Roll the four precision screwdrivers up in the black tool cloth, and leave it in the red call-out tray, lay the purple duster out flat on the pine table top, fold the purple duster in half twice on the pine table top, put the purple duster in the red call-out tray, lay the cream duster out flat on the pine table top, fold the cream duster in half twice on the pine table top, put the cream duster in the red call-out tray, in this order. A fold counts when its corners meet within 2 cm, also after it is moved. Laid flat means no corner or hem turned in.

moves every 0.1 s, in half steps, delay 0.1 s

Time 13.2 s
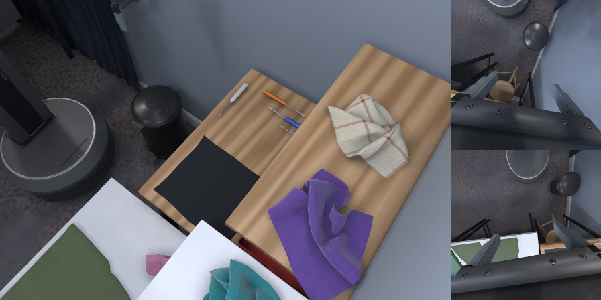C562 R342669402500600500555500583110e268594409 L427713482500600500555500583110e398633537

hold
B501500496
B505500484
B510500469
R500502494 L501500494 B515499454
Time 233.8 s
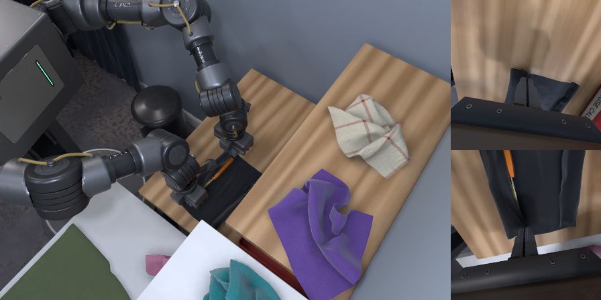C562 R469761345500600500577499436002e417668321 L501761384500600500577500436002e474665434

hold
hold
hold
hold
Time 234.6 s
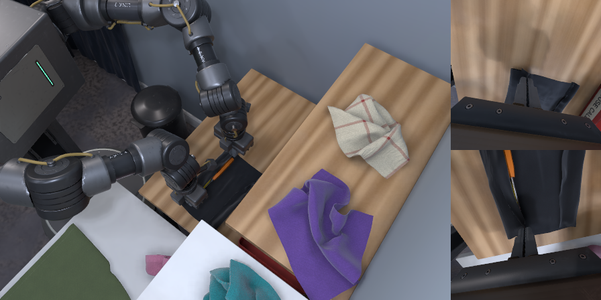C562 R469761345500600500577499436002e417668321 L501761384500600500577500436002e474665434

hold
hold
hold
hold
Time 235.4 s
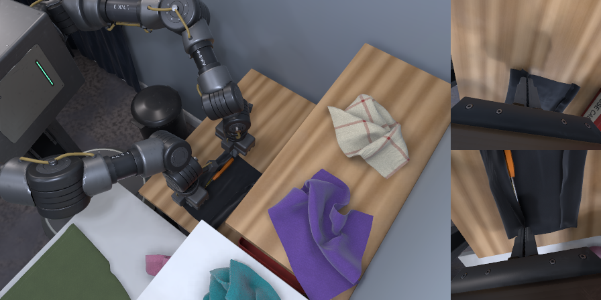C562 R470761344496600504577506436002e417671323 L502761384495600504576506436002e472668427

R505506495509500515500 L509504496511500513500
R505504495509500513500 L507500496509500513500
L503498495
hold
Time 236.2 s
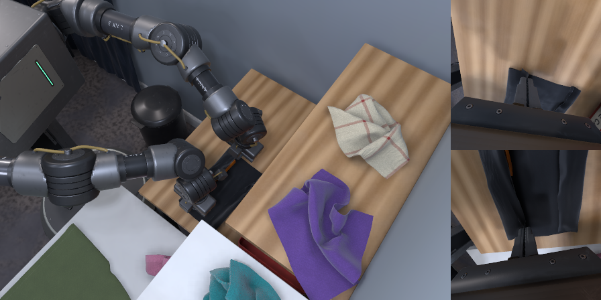C562 R471762343487599511575517436002e419675329 L504761382486598511575517436002e468673415

hold
hold
R500498502502500500520 L500498500500500500520
hold
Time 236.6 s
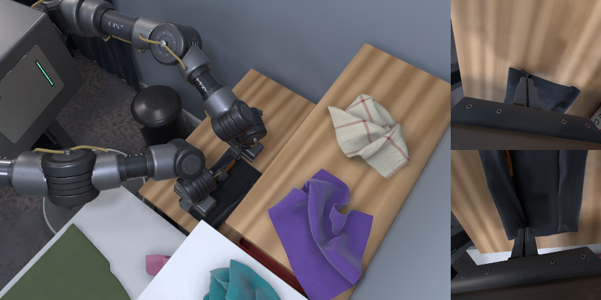C562 R471762343487599511575517436002e419675329 L504761382486598511575517436002e468673415

R500500500 L500500500
hold
hold
hold
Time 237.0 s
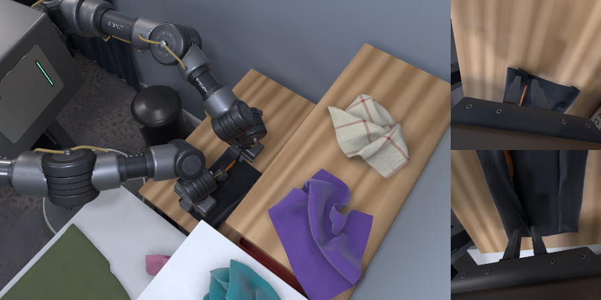C562 R471762343486598512575518436022e419675329 L504761382486598511575517436022e468674415

hold
hold
hold
R508502494497498497500 L508500494497500497500
R516504487493498494500 L515502489495500495500
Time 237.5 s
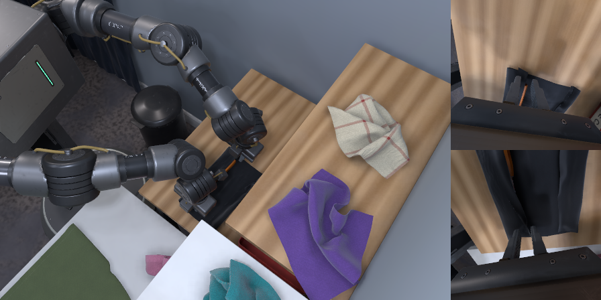C562 R471762343486598512575518436022e419675329 L504761382486598511575517436022e468674415

R518504486492500492500 L518504486494500492500
R518504484492500492500 L518504484494500492500
R518504484492500492500 L518504486492500490500
R518502486492500490500 L518504486492500490500
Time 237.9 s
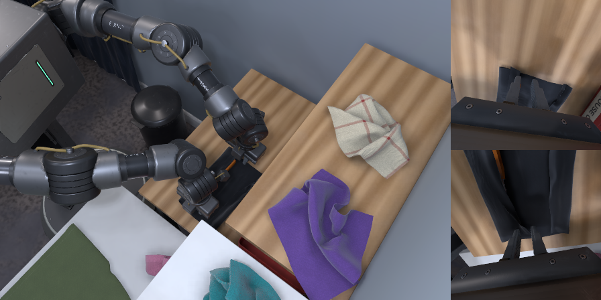C562 R475763341491599507576511436022e419675330 L508762380491599507576512436022e468674415

R516500487491500487500 L517502490490500489500
R513492489491500487500 L513496489491500487500
R508480492492500490500 L509482490490500489500
R506466493494500492503 L506468493492500492503
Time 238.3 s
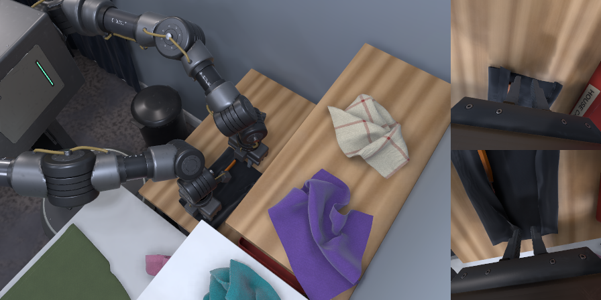C562 R478763338499600500577501436022e419674328 L511762377499600501576502435022e470673420

R501456496494500492500 L503458497494500492500
R500456498494500492500 L500458498494500492500
R499470498 L500472500
hold
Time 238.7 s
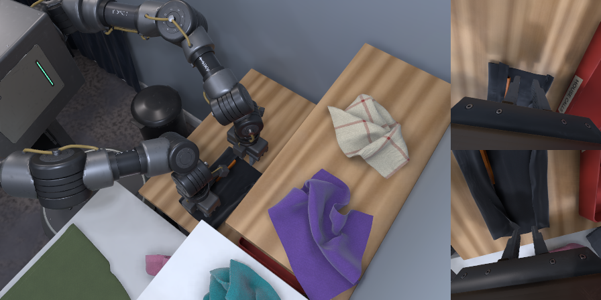C562 R479754337505600495576493436025e417666325 L512754376505600496576493436025e472666427

hold
hold
hold
hold
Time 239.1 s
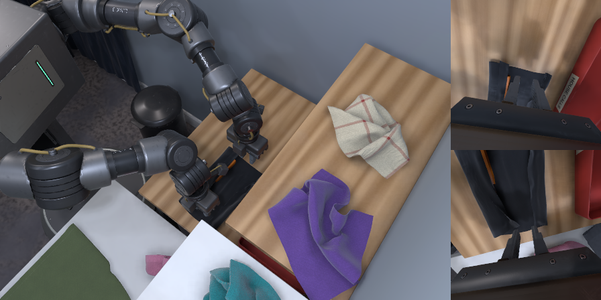C562 R479754337505600495576493436025e417666325 L512754376505600495576493436025e472666427

hold
hold
R502508507502500500494 L494508499502500500494
R502516515503500503500 L486516499503500503500
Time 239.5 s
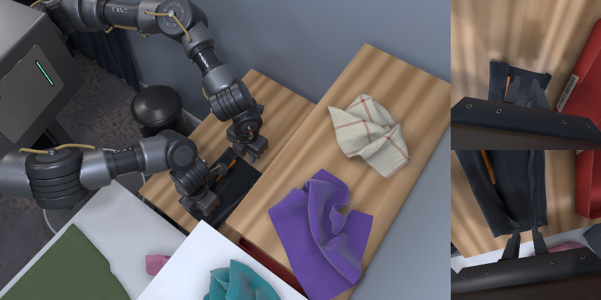C562 R479754337505600495576493436025e417666325 L512754376505600495576493436025e472666427

R504520517503500505500 L482520498505500505500
R506520518503500505494 L482522498505500505494
R504520517505500505500 L484522496505500503500
R503520513505500503496 L484520498505500503496
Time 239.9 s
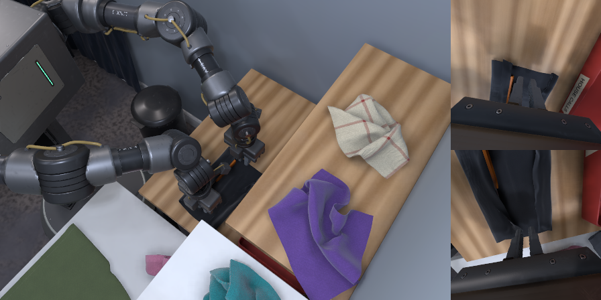C562 R480758340502600498577497436013e419671330 L509758376502600499576498436013e471670423

R502520509 L488518499
R500522506500500500497 L492520500500500502497
R499520504 L496522501
R500520502 L498520501
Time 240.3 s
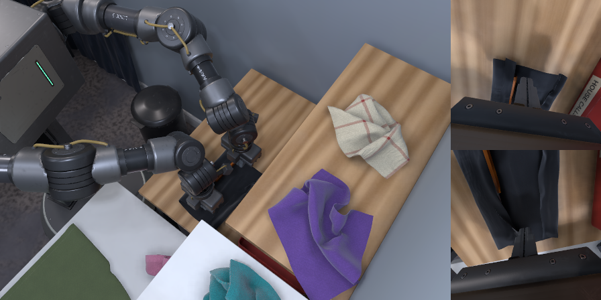C562 R480762342501600500577499436000e419674332 L506762375500600500576500436000e471671423

R500520500 L498520501
R498520500 L498518501
R500512500 L498512501
L500504500
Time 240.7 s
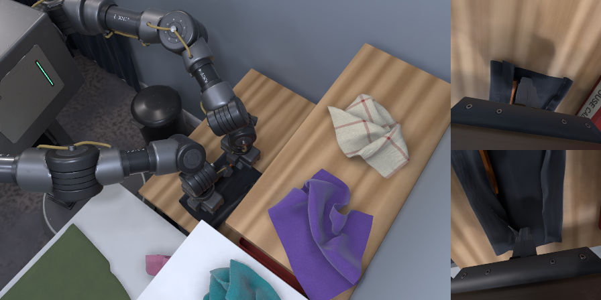C562 R480766342501600499577499436000e420677332 L506766376500600500576500436000e472674423

hold
R500504500
hold
hold
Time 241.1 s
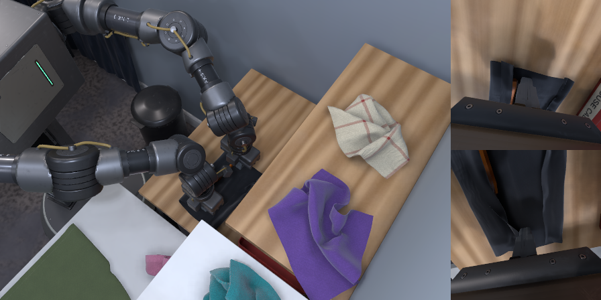C562 R480766342501600499577499436000e420677332 L506766376500600500576500436000e472674423

hold
R493504504 L494504507
R487504511 L487504511
R482504514 L482504516
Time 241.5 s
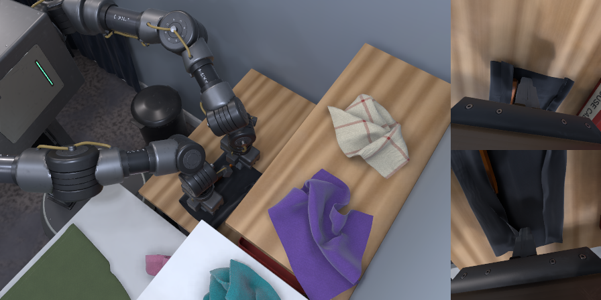C562 R479766343501600499577499436000e420676331 L505766376500600500576500436000e473674425

R482504516 L480502515
R482504514 L480502515
R482504516 L482504516
R482504514 L482504516
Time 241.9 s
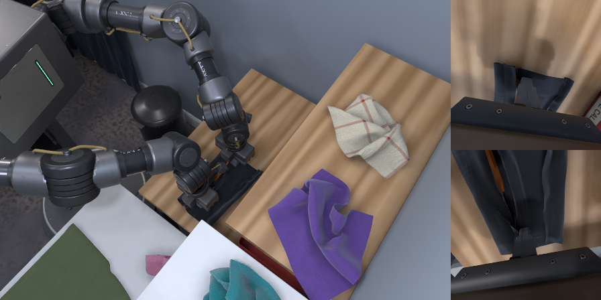C562 R476766346501600499577499436000e419674328 L501766379501600500576499436000e474673430

R482504514 L481504518
R482504514 L479504517
R480504514 L482504516
R480504514 L480504515
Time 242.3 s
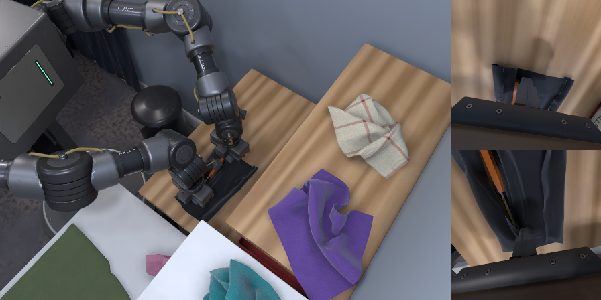C562 R472766348501600499577499436000e418673326 L498766382501600500576499436000e476672435

R480502514 L482504516
R482502514 L482504516
R484504515 L482504516
R489502510 L487504511
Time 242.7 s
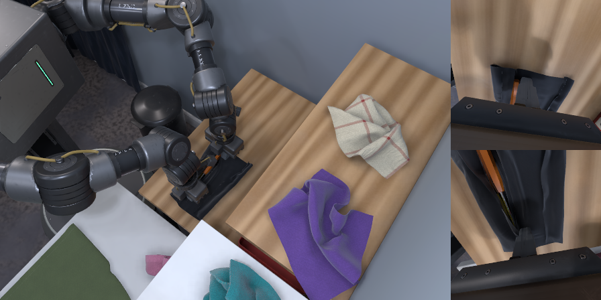C562 R469766351501600499577499436000e418672324 L494766385501600500576499436000e476671438

hold
hold
hold
hold
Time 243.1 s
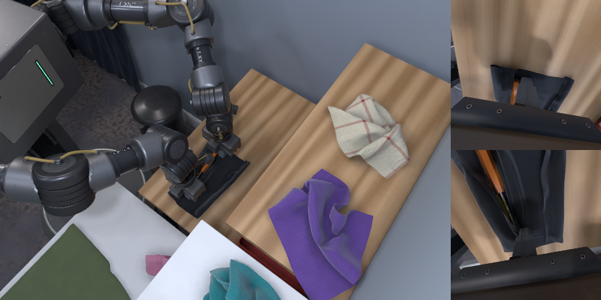C562 R468766352501600499577499436000e418672324 L493766386500600500577500436000e477671440

R501488496 L502488499e497486495
R502474492 L505474497
R501466488 L504466491
R496466484502500500506 L499468487
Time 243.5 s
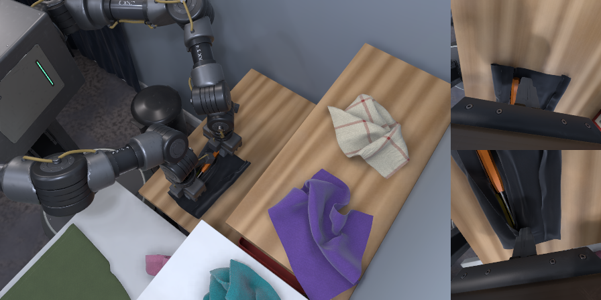C562 R468763351501600499577499436000e417670323 L493763386500600500577500436000e476669439

R488470474510500494500 L495472478
R480476464520500486507 L491480471
R474480454525500482500 L485486461502498500500
R471482451525500482505 L480488456
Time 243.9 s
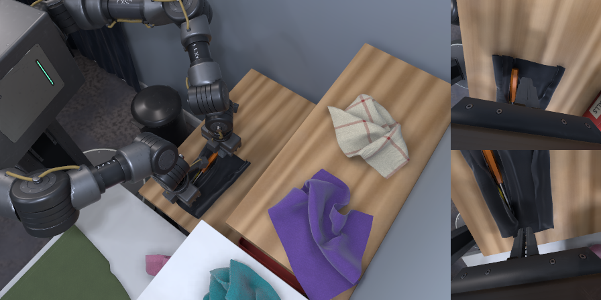C562 R465757344508599510577500436004e410666305 L492758380500600500577500436000e474666434

R469482453525500482500 L482490458
R468482455525500482500 L483494463
R471482453525500482500 L484502467
R472484454525500484500 L481510468
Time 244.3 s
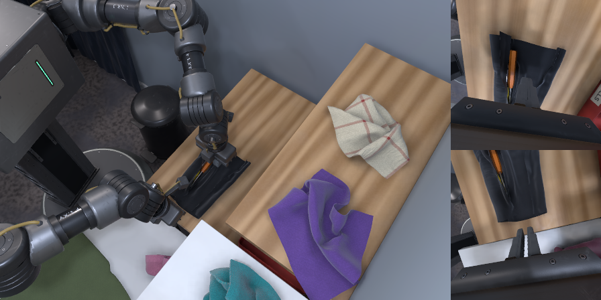C562 R458753335521594527577501436008e396668281 L488756372500600501577500436000e472666427

R481490470517500490500 L483514471
R492496490507500496505 L484516475
L491510487
L497506497
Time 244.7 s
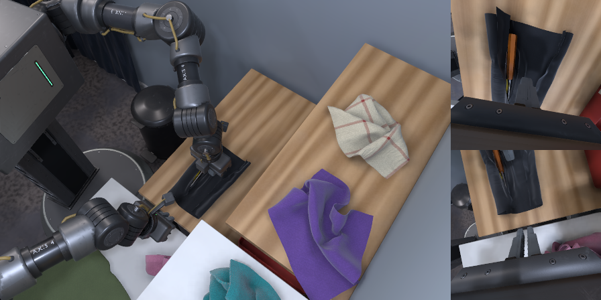C562 R456752331526590534577502436013e389671274 L485759367500600501577501436000e471668422

R500500500500500502497
hold
hold
hold
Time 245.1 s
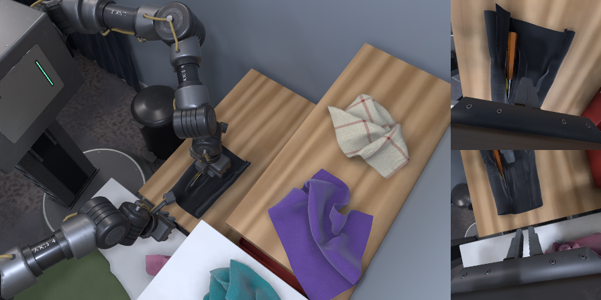C562 R456752331525591534577503436010e389670274 L485759367500600501577500436000e471668422

hold
hold
hold
L493494519
L486488538e512480540
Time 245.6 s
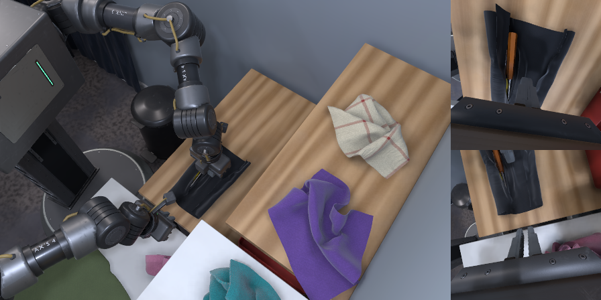C562 R456752331525591534577503436010e389670274 L485759367500600501577500436000e471668424

L482484547500502500500
L480484547
L480486545
L483490543
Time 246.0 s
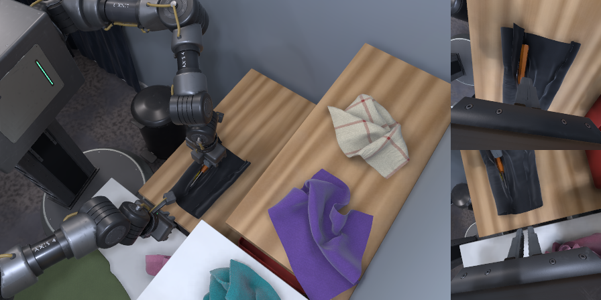C562 R456752331525591534577503436010e389670274 L481756376500600500576500436000e474664434

L483496541500500502500
L484502537
L483506535
L484508531500500500500
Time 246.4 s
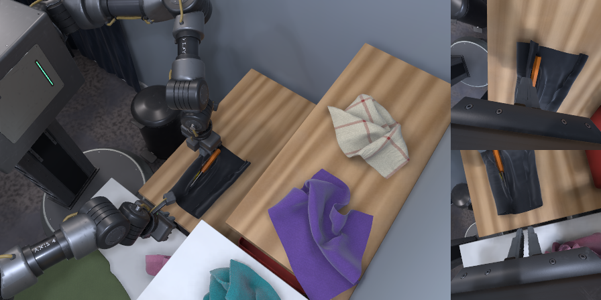C562 R456752331525591534577503436010e389670274 L478756384500600500576500436000e476664442

L484510529
L487510526
L491512518
L496514509
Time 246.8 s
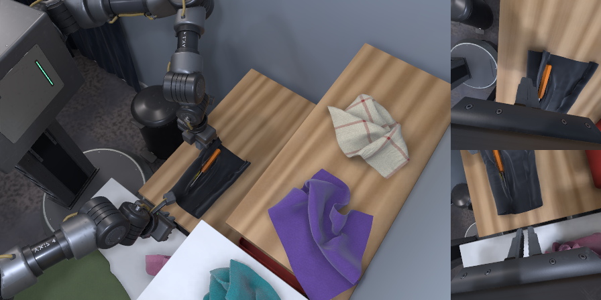C562 R456752331525591534577503436010e389670274 L475758390500600500576500435000e477665446

L500516502
L505514497
L510510494
L513506491
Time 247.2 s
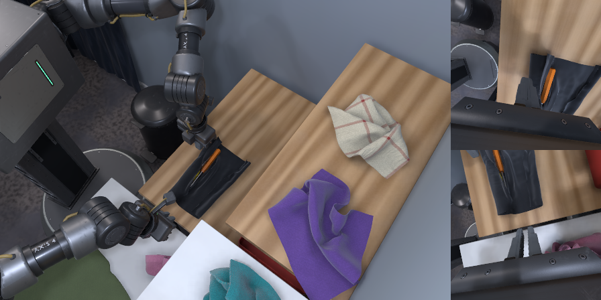C562 R456752331525591534577503436010e389670274 L475761390500600500576500436000e477667446

L515502489
L516500487
L516498485
L516498485
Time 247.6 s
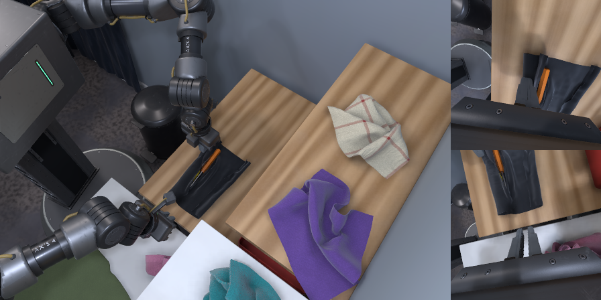C562 R456752331525591534577503436010e389670274 L478761388500600500576500436000e477668444

L518500486
L518500486
L516500485
L516500487
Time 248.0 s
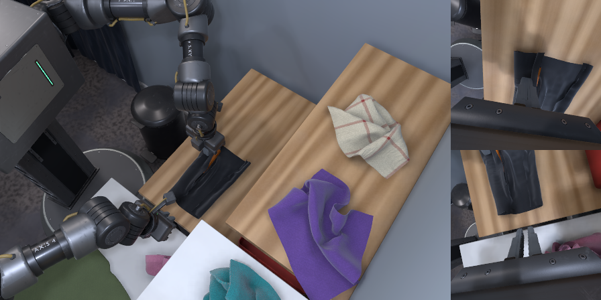C562 R456752331525591534577503436010e389670274 L482761385500600500576500435000e476668440

L517500488
L518500486e495492486
L518500486e494494482
L516500485
